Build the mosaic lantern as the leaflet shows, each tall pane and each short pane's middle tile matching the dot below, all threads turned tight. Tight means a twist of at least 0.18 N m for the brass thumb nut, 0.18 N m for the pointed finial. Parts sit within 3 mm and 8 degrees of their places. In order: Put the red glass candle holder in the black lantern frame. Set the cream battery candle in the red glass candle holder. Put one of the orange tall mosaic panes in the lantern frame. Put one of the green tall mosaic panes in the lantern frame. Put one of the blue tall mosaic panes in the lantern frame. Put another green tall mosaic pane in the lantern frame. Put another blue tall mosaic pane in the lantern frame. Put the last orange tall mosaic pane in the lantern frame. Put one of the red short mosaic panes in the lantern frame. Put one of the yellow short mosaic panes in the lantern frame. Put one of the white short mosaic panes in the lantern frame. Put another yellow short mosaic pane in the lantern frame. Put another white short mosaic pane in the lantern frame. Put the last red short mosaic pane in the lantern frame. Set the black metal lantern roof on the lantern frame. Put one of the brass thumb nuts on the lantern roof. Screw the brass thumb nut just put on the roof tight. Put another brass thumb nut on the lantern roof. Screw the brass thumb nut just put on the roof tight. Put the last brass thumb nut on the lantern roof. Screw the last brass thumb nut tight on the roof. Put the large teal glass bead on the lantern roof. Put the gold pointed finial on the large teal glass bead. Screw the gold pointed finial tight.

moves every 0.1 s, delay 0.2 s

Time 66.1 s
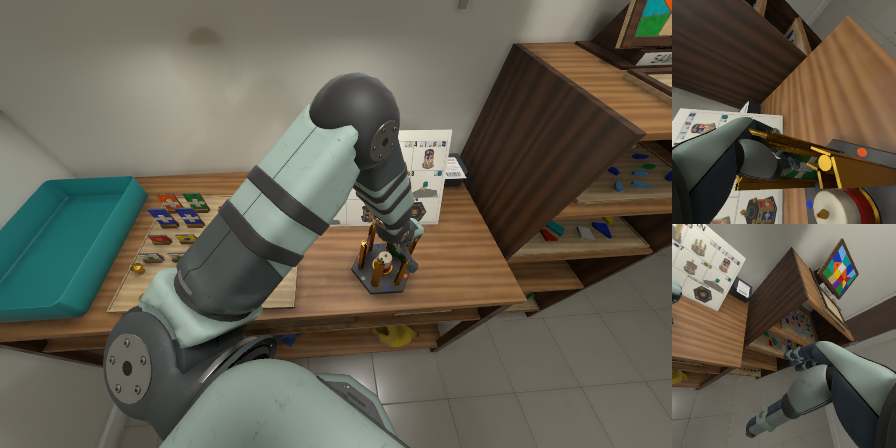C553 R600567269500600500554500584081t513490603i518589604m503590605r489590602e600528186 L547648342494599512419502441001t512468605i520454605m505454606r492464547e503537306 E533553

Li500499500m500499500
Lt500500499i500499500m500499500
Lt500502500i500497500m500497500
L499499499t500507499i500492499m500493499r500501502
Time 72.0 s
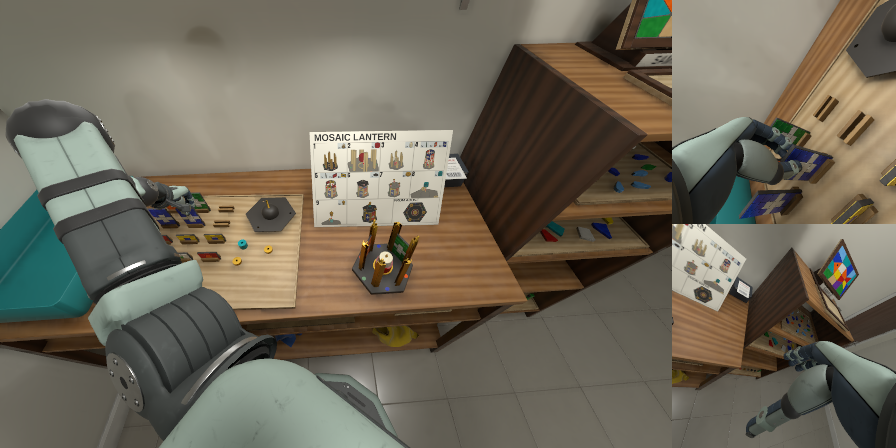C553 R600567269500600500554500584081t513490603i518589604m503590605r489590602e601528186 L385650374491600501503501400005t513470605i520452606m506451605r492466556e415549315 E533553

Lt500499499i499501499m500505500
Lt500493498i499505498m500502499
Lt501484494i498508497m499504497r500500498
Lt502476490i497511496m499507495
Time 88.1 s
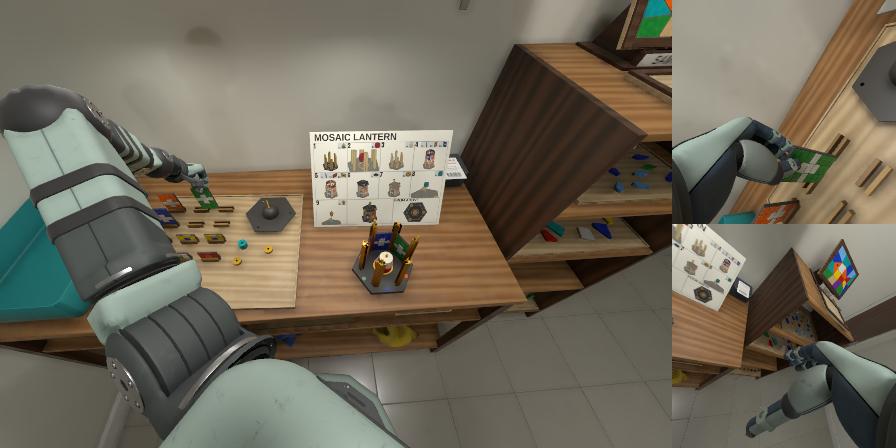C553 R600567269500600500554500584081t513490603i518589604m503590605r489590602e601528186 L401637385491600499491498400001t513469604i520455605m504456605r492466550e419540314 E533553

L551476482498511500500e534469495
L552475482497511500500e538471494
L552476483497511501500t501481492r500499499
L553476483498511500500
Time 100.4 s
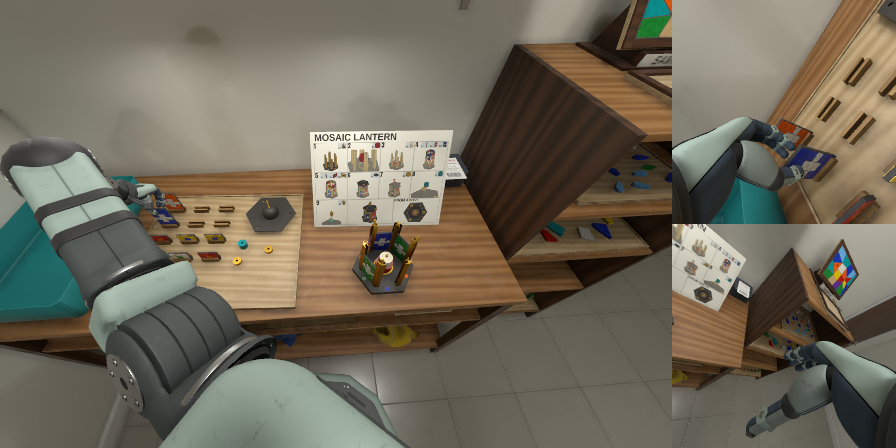C553 R600567269500600500554500584081t513490603i518589604m503590605r489590602e601528186 L363648373491600499503500400019t512477604i520445605m505445605r492466555e406560311 E533553

hold
hold
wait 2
L502499499
hold
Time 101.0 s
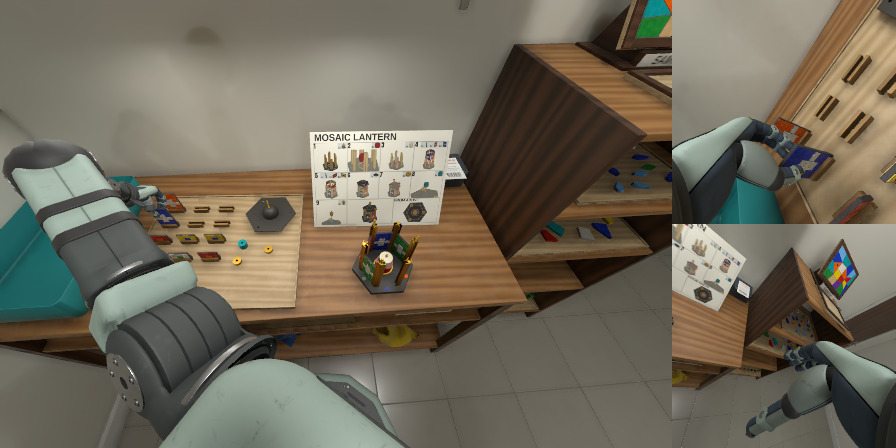C553 R600567269500600500554500584081t513490603i518589604m503590605r489590602e601528186 L363649373491600499503500400019t512477604i520445605m505445605r492466555e406559312 E533553

L501498498
hold
hold
L500501499501500500500t501499500i500501500m500502500
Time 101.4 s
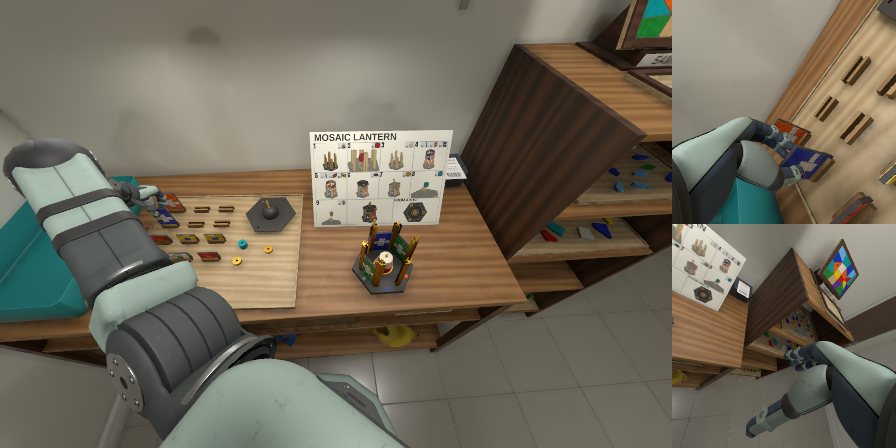C553 R600567269500600500554500584081t513490603i518589604m503590605r489590602e601528186 L363648373491600499503500400019t512477604i520445605m505445605r492466555e406559312 E533553

L500503499502501501500t501496500i500504500m500505500
L500502499i500504500
Lt500496500i500505500m500505500
Lt500497500i500505500m500505500
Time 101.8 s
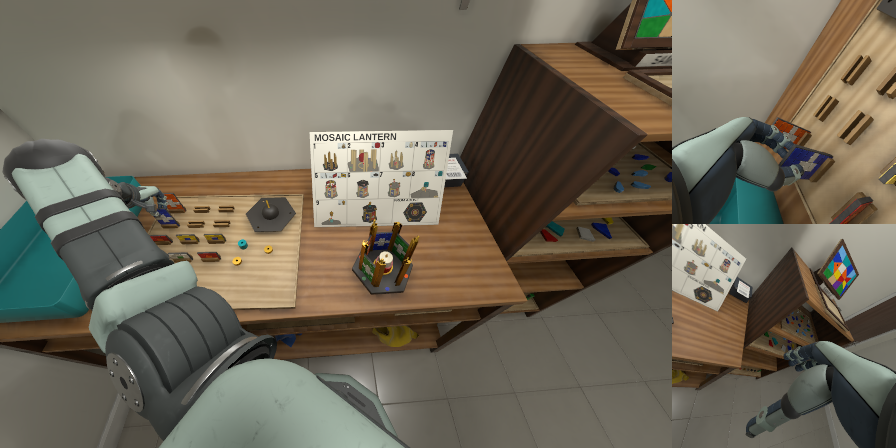C553 R600567269500600500554500584081t513490603i518589604m503590605r489590602e601528186 L363649373490600501503501400014t513475604i520448605m505448605r492466555e406560312 E533553

Lt500497500i500505500m500505500
Lt500497500i500505500m500505500
Lt500497501i500505500m500505500
Lt500497499i499502499m500502499
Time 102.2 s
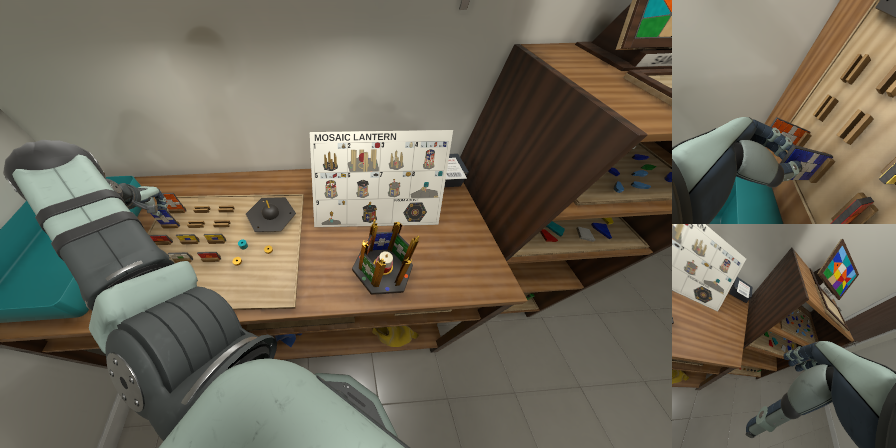C553 R600567269500600500554500584081t513490603i518589604m503590605r489590602e601528186 L363649374490600501502501400005t513471604i520453605m505454606r492466555e405560312 E533553

Lt501489496i498504498m500504497r500500498
Lt502481492i498507496m500508495
L501497499t502480492i498509496m499509495r500500497
L502488499500501500500i498510496m499510495
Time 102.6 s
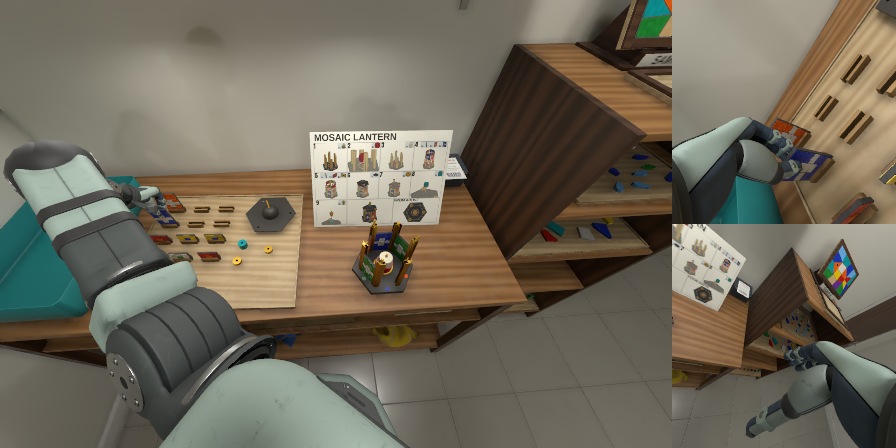C553 R600567269500600500554500584081t513490603i518589604m503590605r489590602e601528186 L363649373490600501502501400002t513470604i519455605m505455605r492466554e405560312 E533553

L507479498500503500500t502481492r500500498
L524477497500512500500r500500498
L542479495499522500500r500500498
L552479495498528500500
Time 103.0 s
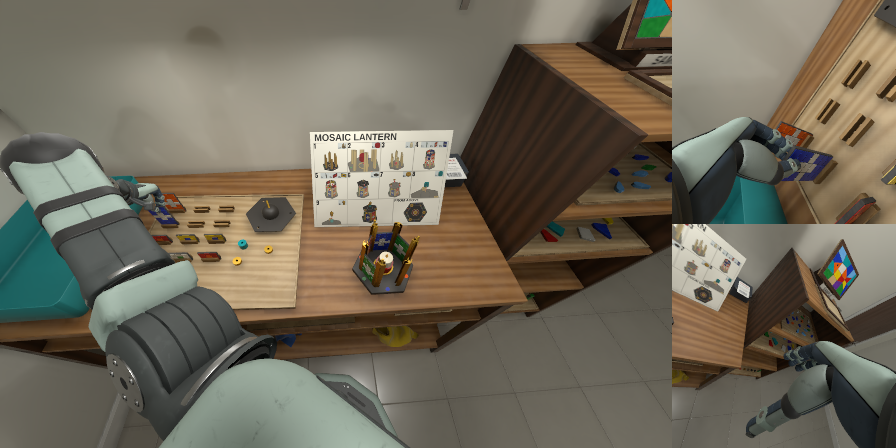C553 R600567269500600500554500584081t513490603i518589604m503590605r489590602e602528186 L366644373490600501498501400001t513469604i520455605m505456605r492466552e409554312 E533553

L554479495497530500500m499510494r500500498e518478504
L555479494497530500500
L555478494498530500500
L556479494498530500500r500499499
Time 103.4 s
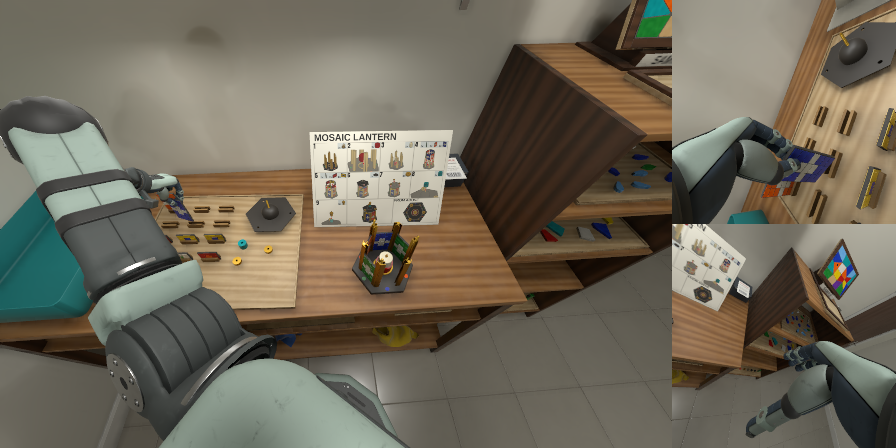C553 R600567269500600500554500584081t513490603i518589604m503590605r489590602e601528186 L389635372490599502457498410001t513469604i520455605m506456605r492466549e417543315 E533553

L556479494498530501500
L556478494499530501500
L556478495499530501500r500499499
L555479494498530501500
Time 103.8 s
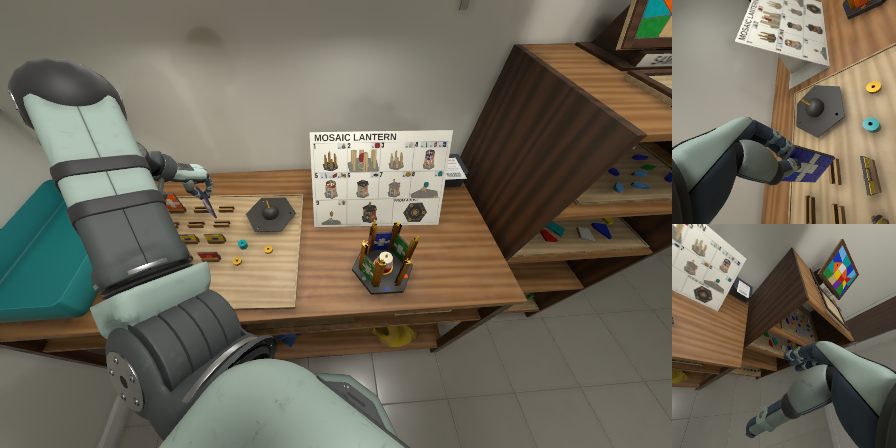C553 R600567269500600500554500584081t513490603i518589604m503590605r489590602e601528186 L413626370490599504422495438001t513469604i520455605m506456605r492465548e430535318 E533553

L555479494499530501500
L556478494500530502500
L556479494499530502500e527488496
L555481492499530502500e523490495
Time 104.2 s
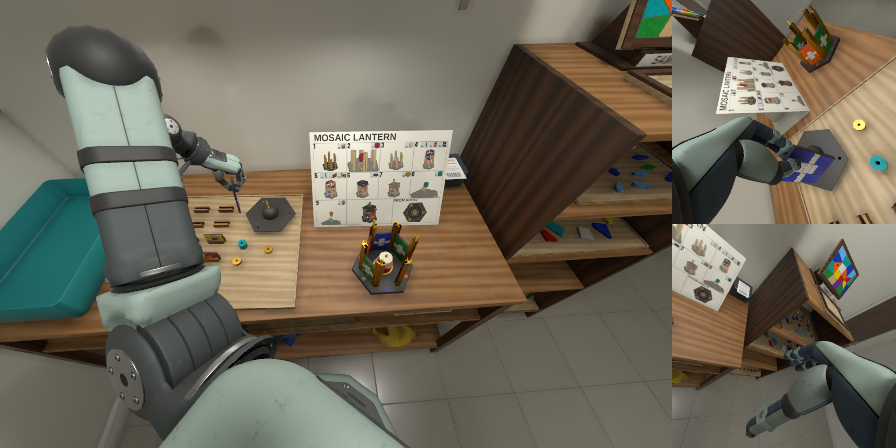C553 R600567269500600500554500584081t513490603i518589604m503590605r489590602e601528186 L438617368490599508402492480001t513469604i520455605m506456605r492465547e445530319 E533553

L554483491500529501500e526493497
L555487488501529501500e526494496
L556491486501530502500e528495496
L557494483501530502500e531498497
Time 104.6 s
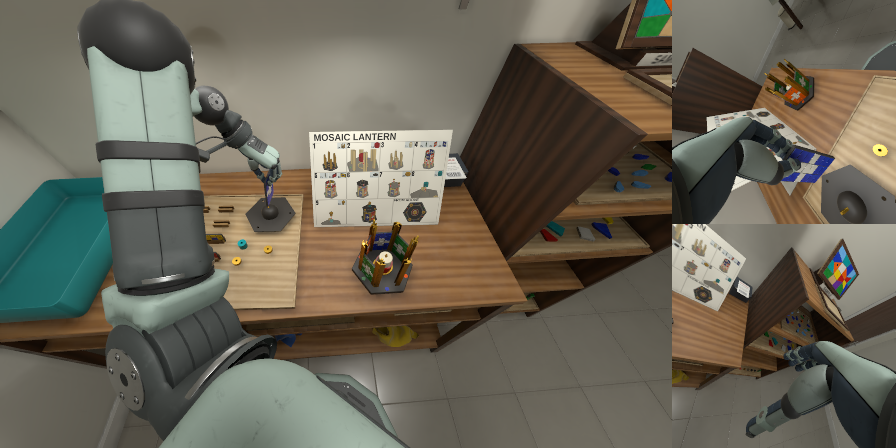C553 R600567269500600500554500584081t513490603i518589604m503590605r489590602e601528186 L462610365491599512404488526001t513469604i520455605m506456605r492465547e456526316 E533553

L555497480501529501500e530499496
L554499475501528501500e533499493
L552499470501527501500
L549499465501525501500
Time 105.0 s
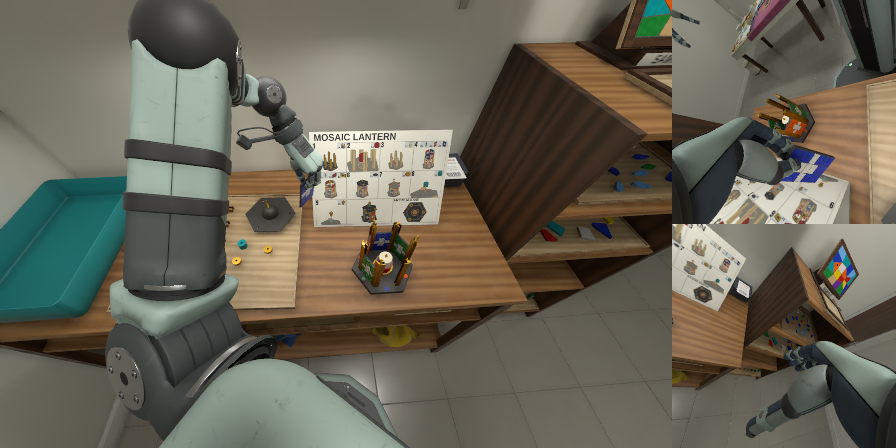C553 R600567269500600500554500584081t513490603i518589604m503590605r489590602e601527185 L488608357495598517426485566001t513469604i520455605m506456605r492465547e471524313 E533553

L547499460501524500500e534495479
L545499458502522500500e528493476
L542498458502521500500
L541498457501521500500
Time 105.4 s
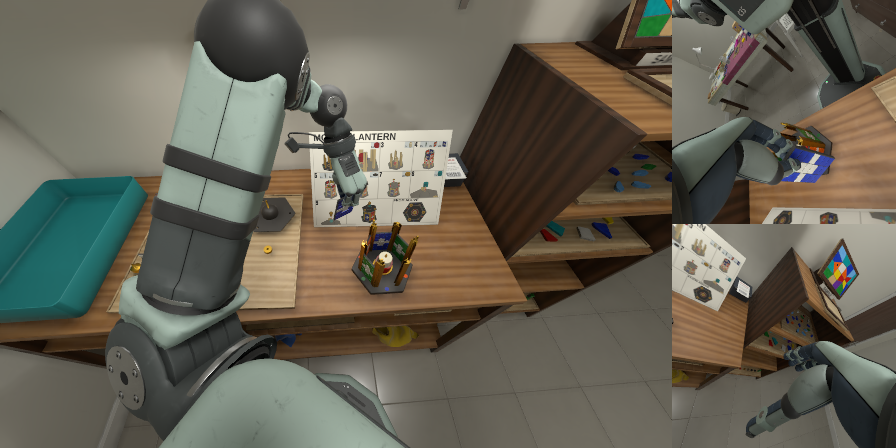C553 R600567269500600500554500584081t513490603i518589604m503590605r489590602e600528185 L510608342500598519456483588001t513469604i520455605m506456605r492465547e486522304 E533553

L539500459501520500500e520499479
L532505467501517500500e514501486
L521508477501511500500e509502494
L511513488500506499500e504504501
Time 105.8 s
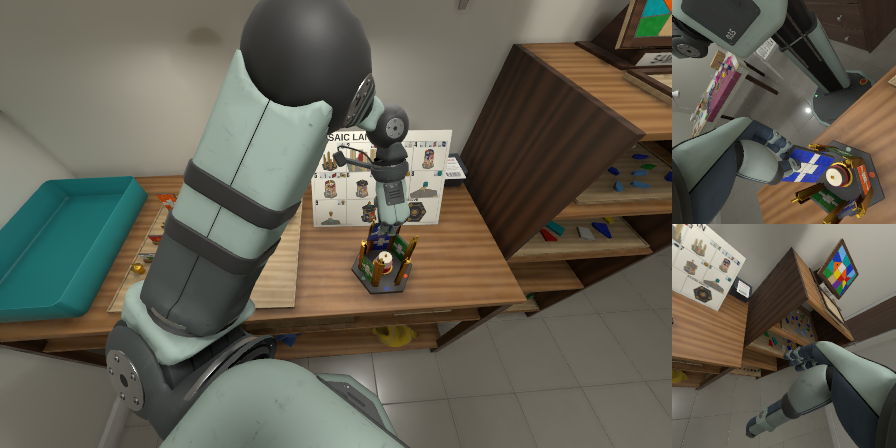C553 R600567269500600500554500584081t513490603i518589604m503590605r489590602e600528186 L528608324505598521486480597001t513469604i520455605m506456605r492465547e495521294 E533553

L502515497e501505506
L498510500e500503505
Le500501503
L498500499
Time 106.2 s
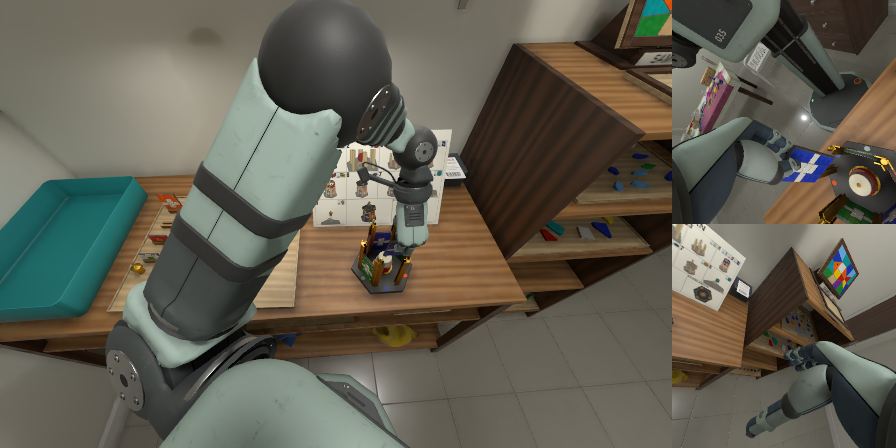C553 R600567269500600500554500584081t513490603i518589604m503590605r489590602e600527186 L533614319507598521493480598001t513469604i520455605m506456605r492465547e497522295 E533553

hold
hold
hold
hold
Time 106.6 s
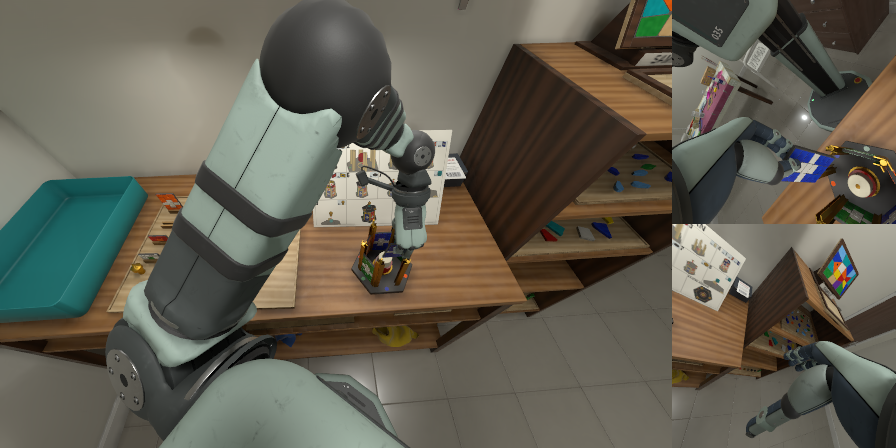C553 R600567269500600500554500584081t513490603i518589604m503590605r489590602e600528186 L533615319507598521493480598001t513469604i520455605m506456605r492465547e497522295 E533553

hold
hold
L497500500
Li498509496m498510494r500499499
hold
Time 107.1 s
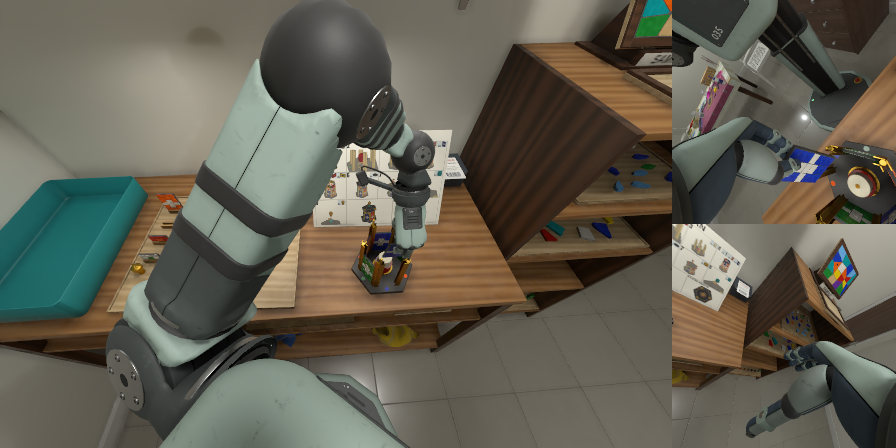C553 R600567269500600500554500584081t513490603i518589604m503590605r489590602e600528186 L532615319507598521493480598001t513469604i520455605m506456605r492465547e497522295 E533553

hold
hold
Lm500509496
hold
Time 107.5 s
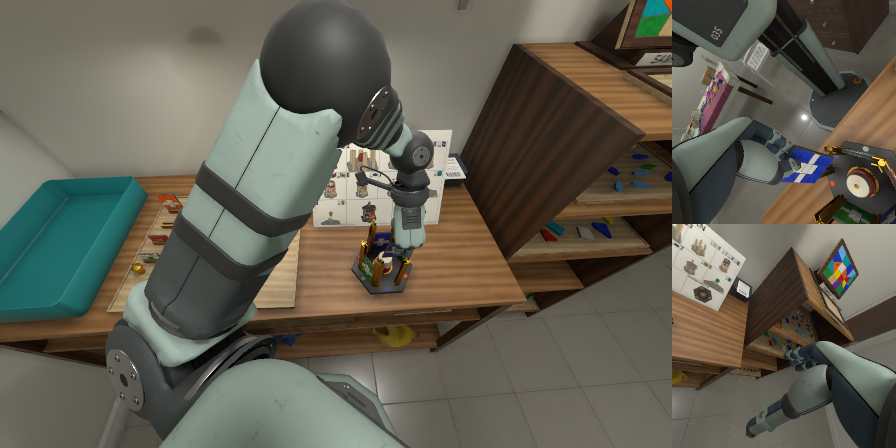C553 R600567269500600500554500584081t513490603i518589604m503590605r489590602e600528186 L532615320507598521493480598001t513469604i520455605m505456605r492464546e497522295 E533553

hold
L499500494502502501500m498511494
L500501490504505502500e505497487
L500502491i498508497m497512493e502497492
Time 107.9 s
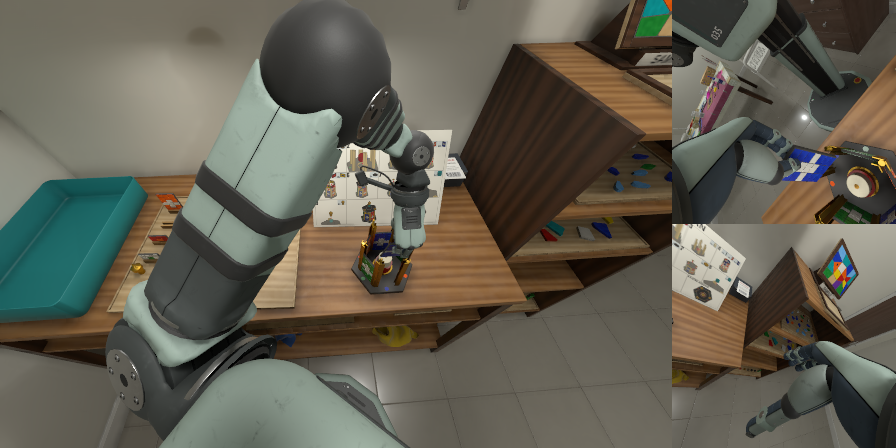C553 R600567269500600500554500584081t513490603i518589604m503590605r489590602e600528185 L532615319507597521495479598001t513469604i520455605m507456606r492464546e498522293 E533553

L499502494501501500500e499498498
L498502495e498499500
L498502496e497499501
L499501496e497499502
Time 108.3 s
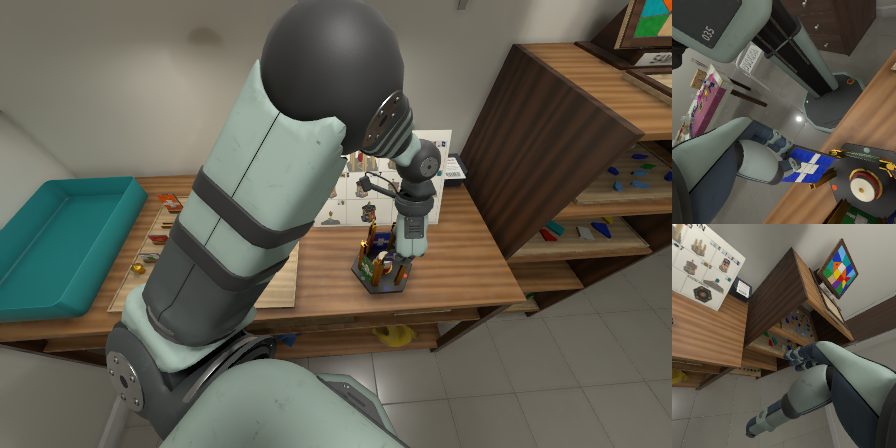C553 R600567269500600500554500584081t513490603i518589604m503590605r489590602e600528186 L533616316507597524498476597001t514469604i520455605m507456605r492464546e498521291 E533553

L499500497e497499504
L499500501497500500500
L498501506492500499500
L497502511489500499500
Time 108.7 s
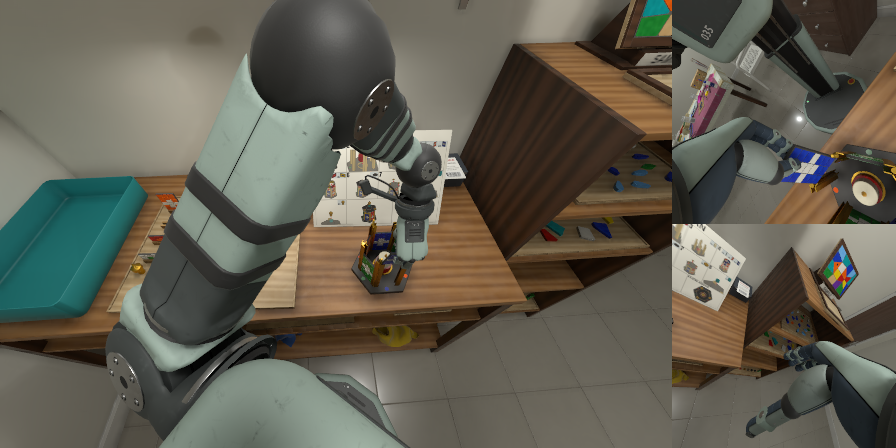C553 R600567269500600500554500584081t513490603i518589604m503590605r489590602e600528186 L533617315507597522498478598001t514469604i520455605m507456605r492464546e496521293 E533553

L497503513487500499500
L498503511487500499500
L498503508489500499500
L498502504
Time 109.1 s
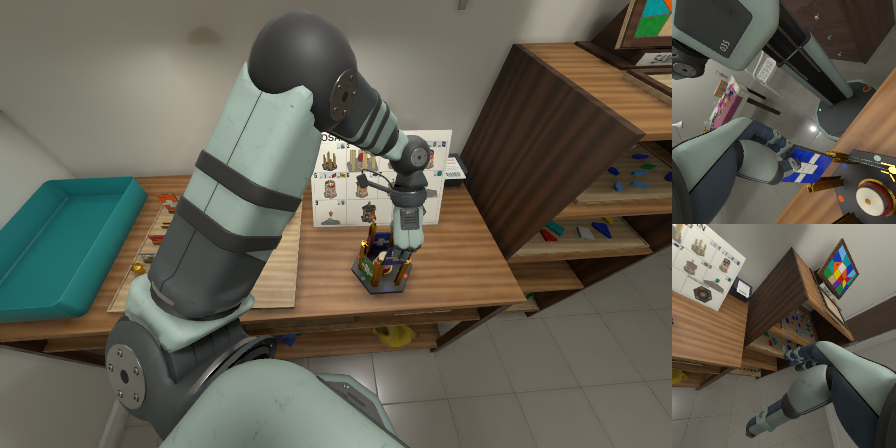C553 R600567269500600500554500584081t513490603i518589604m503590605r489590602e600528185 L533618319508600503498497600001t514469604i520455605m507456605r492464546e490528308 E533553

hold
hold
hold
hold
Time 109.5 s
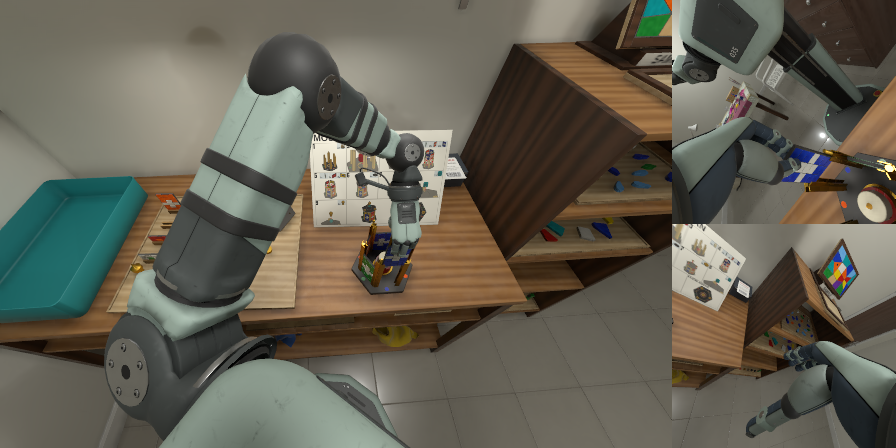C553 R600567269500600500554500584081t513490603i518589604m503590605r489590602e600528186 L532619320509600499498502600001t514469604i520455605m507456605r492464546e488532313 E533553

hold
L498510500
L498520500
L499527500
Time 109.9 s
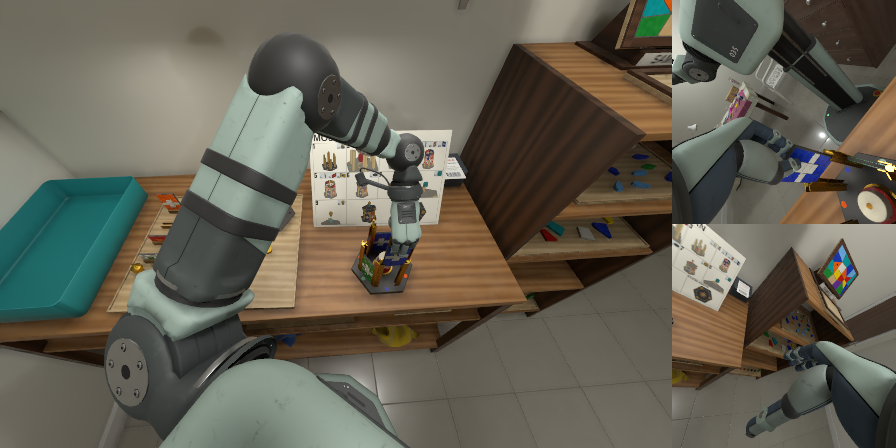C553 R600567269500600500554500584081t513490603i518589604m503590605r489590602e600528186 L532621320509600499498501600001t514469604i520455605m507456605r492464546e489532313 E533553

L499531500
L499533499
L499533499
L498532500
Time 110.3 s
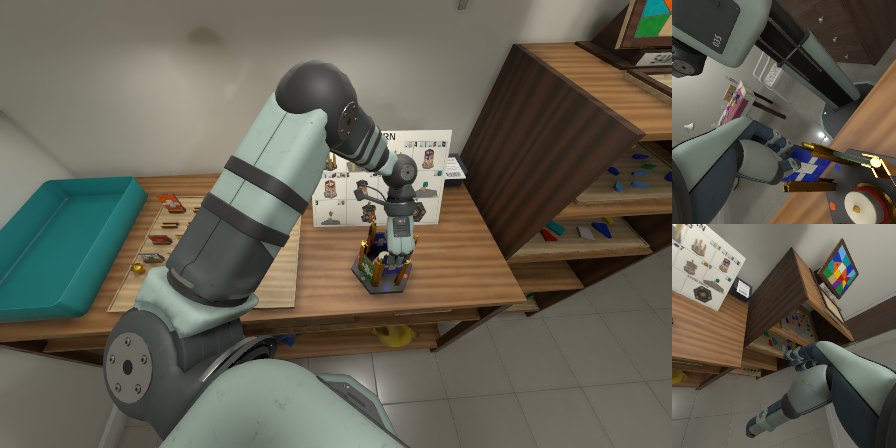C553 R600567269500600500554500584081t513490603i518589604m503590605r489590602e600528186 L532634320509600498498502600001t514469604i520455605m507456605r492464546e494540315 E533553

L498528500
L498520499
L499511499
L498505500
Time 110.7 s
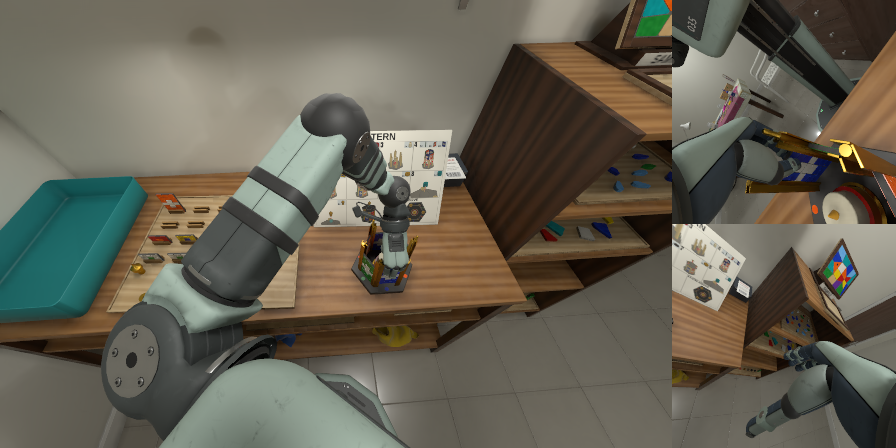C553 R600567269500600500554500584081t513490603i518589604m503590605r489590602e600528185 L532647320509600498498502600001t514469604i520455605m507456605r492464546e498548317 E533553

L498501500
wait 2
Lt501490497i499504499m498506497
L499500499t500499500i500501500m500501500
Lt500501500i500499500m500499500
hold
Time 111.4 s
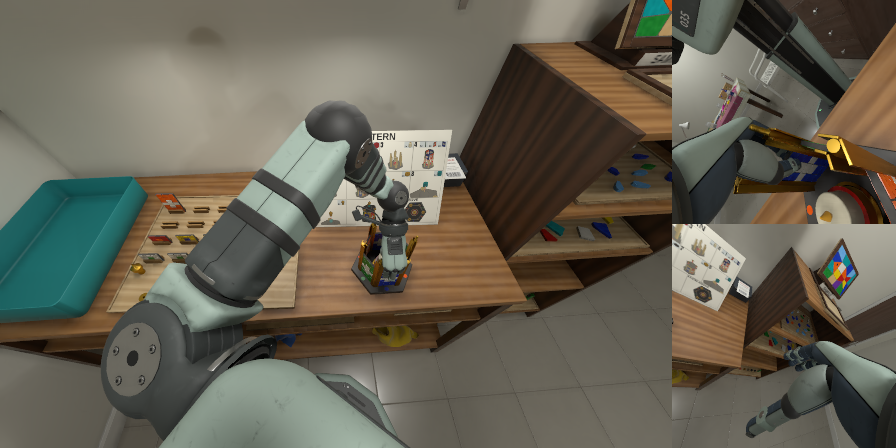C553 R600567269500600500554500584081t513490603i518589604m503590605r489590602e600528186 L532648320509600499498502600002t514470604i520455606m506456606r492464546e499550317 E533553

Lt500500499i500499499m500499499
Lt500500499i500498500m500499500
Lt500504500i500495500m501495500
L498498500t499509500i500492500m500490500r500501504
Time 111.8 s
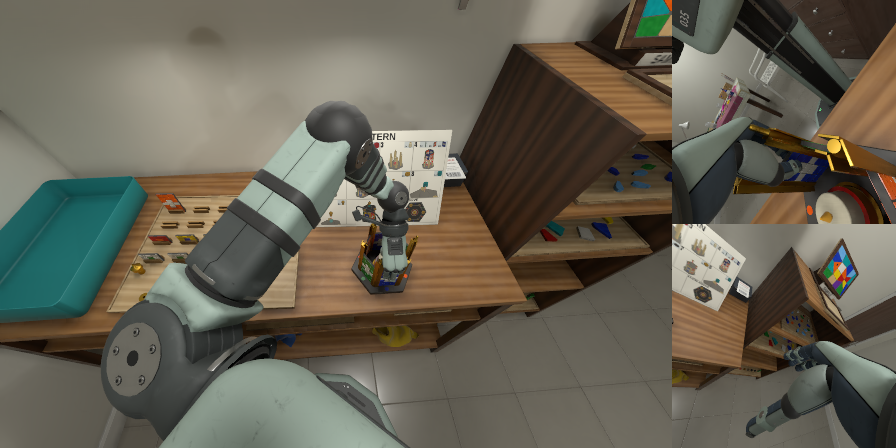C553 R600567269500600500554500584081t513490603i518589604m503590605r489590602e600528186 L532648320509600499498501600005t514471604i520453605m507454605r492464546e499550317 E533553

L498489500t499507501m499492500
L499478499t499503500r500501504
L499464499t500499500r500501504
L497452501499499500500t500498500r500501504
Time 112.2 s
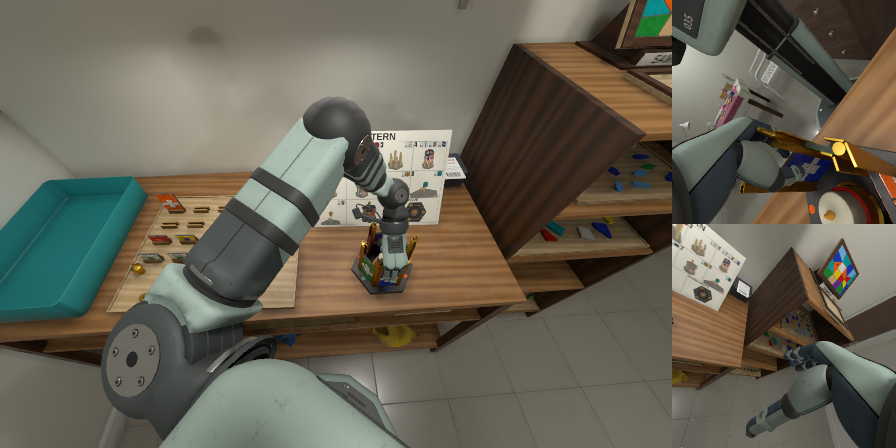C553 R600567269500600500554500584081t513490603i518589604m503590605r489590602e600528185 L532644320509600499498501600021t513478604i520445605m506445605r492465550e498546316 E533553

L489449507499495500500r500501504
L480454515500490500500
L467464526500485500500
L457474534500480500500
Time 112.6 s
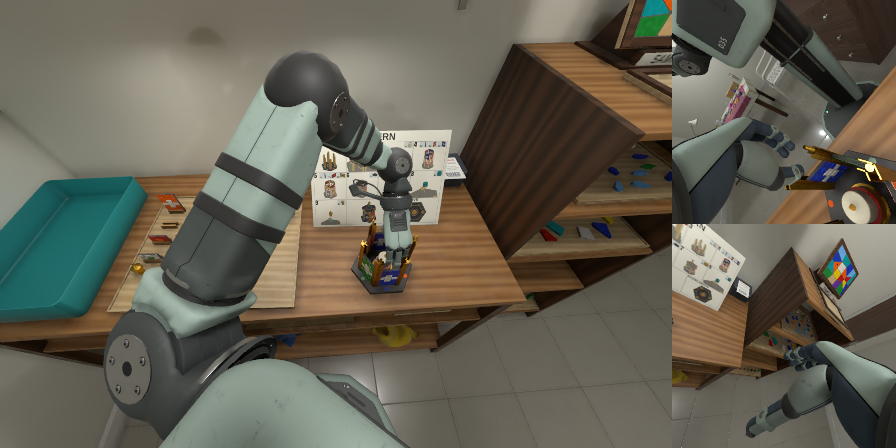C553 R600567269500600500554500584081t513490603i518589604m503590605r489590602e600528186 L528623324509600500490501599019t513477604i520445605m506445606r492466555e487533314 E533553

L453481536500477500500
L451484535499476500500
L449487532499474501500
L446491529500472501500
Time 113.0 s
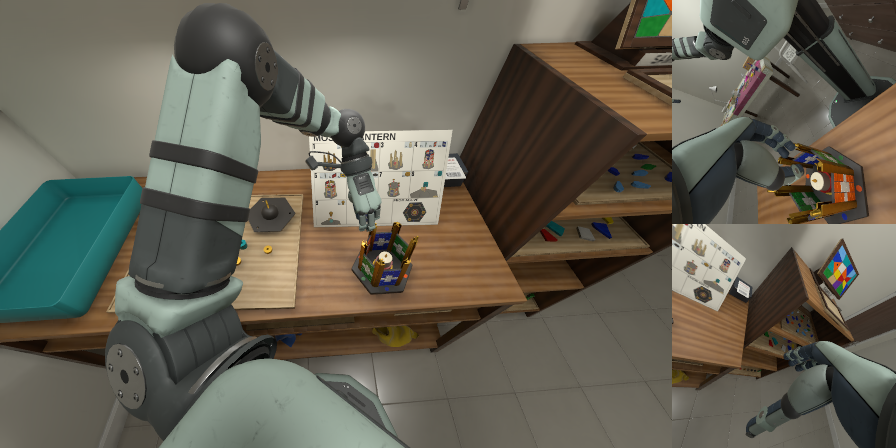C553 R600567269500600500554500584081t513490603i518589604m503590605r489590602e601528185 L509613339509600502458502591019t513477604i520445605m506445606r492466555e467527317 E533553

L445495525501471500500e456495495
L444498523501471500500e458497493
L442500522500470501500e460500492
L444502521500470501500
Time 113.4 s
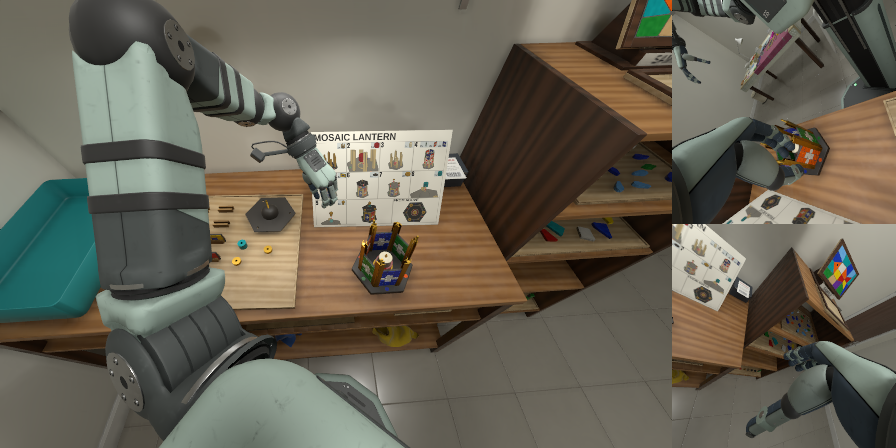C553 R600567269500600500554500584081t513490603i518589604m503590605r489590602e601528186 L484610352507600506422502563019t513477604i520445605m506445606r492466555e448524314 E533553

L446505520500471501500
L448507518500472501500
L452508515500474501500
L456510513501476501500
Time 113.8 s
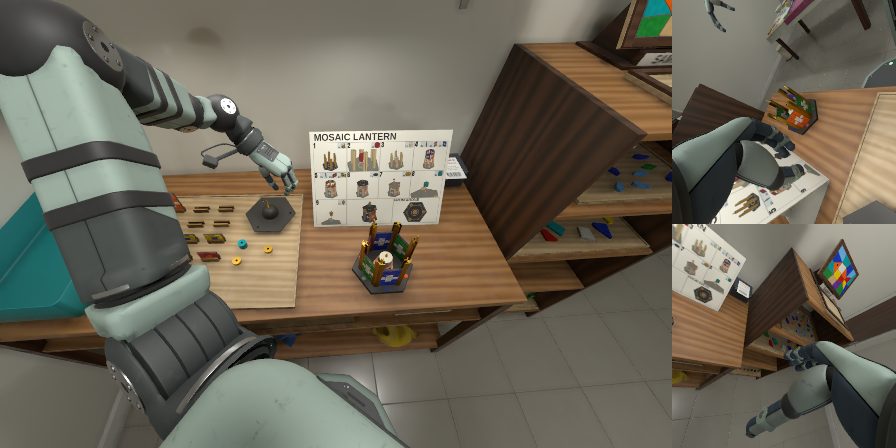C553 R600567269500600500554500584081t513490603i518589604m503590605r489590602e601528186 L460612361503600508403501523019t513477604i520445605m506445606r492466555e433526311 E533553

L456512513501476501500e485509500
L456513512500476500500e491510505
L456513512500476500500e492512507
L455513512500476501500e490513505
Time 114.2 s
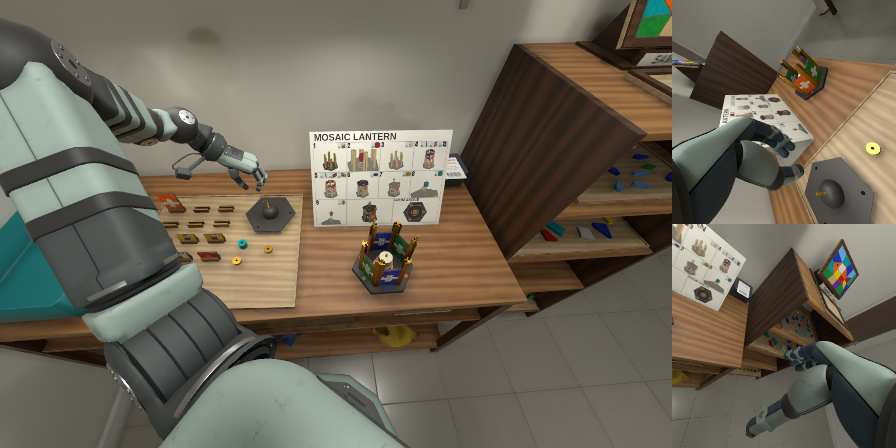C553 R600567269500600500554500584081t513490603i518589604m503590605r489590602e601528186 L440618367500600508401501485019t513477604i520445605m506445606r492466555e425530310 E533553

L456514511500476501500e489514504
L456513512501476501500e488515504
L456513512501476501500e487515502
L456513512500476500500e489517503
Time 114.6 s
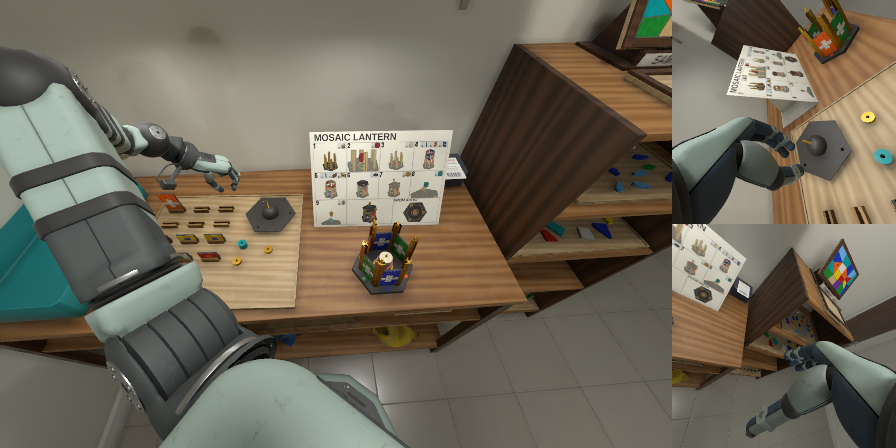C553 R600567269500600500554500584081t513490603i518589604m503590605r489590602e601528186 L420624373496600507413500450019t513477604i520445605m506445606r492466555e420536312 E533553

L456513512500476500500
L456513512500476501500
L456513512500476501500
L456513512500476501500
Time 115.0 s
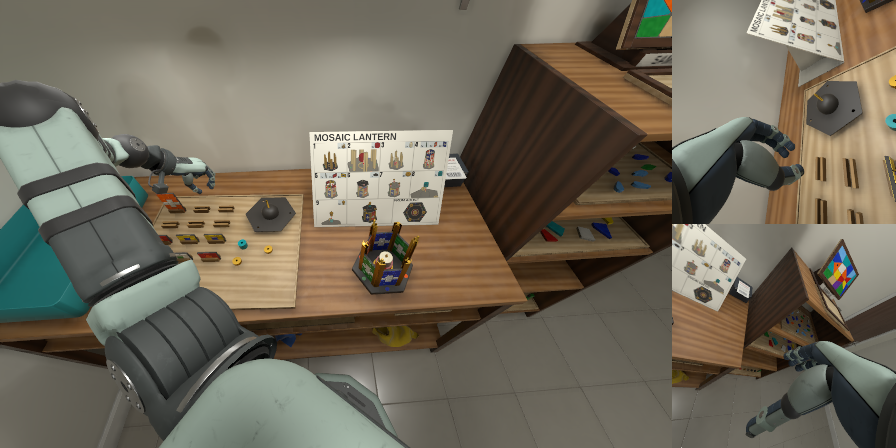C553 R600567269500600500554500584081t513490603i518589604m503590605r489590602e601528186 L400630379494600505438500422019t513477604i520445605m506445606r492466555e414544312 E533553

L456513512500476501500
L456512512501476501500
L456513512501476501500
L458513512500476501500
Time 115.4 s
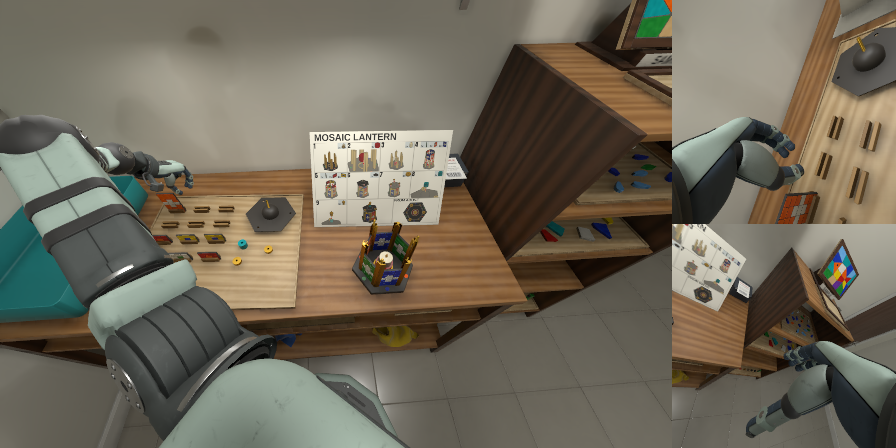C553 R600567269500600500554500584081t513490603i518589604m503590605r489590602e601528186 L380637385492600502471500404019t513477604i520445605m506445606r492466555e408554312 E533553

L464514510500480501500
L472516507500485501500
L485516502500491500500
L495515499
